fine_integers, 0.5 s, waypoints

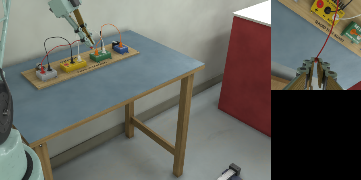R 666 557 191, 31 -34 -89, 88 47 12, 9. Camera -51 -632 783, 55 65 -53, 77 -64 0
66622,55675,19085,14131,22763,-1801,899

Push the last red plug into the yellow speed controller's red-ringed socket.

63093,63941,25263,18534,24974,2365,0
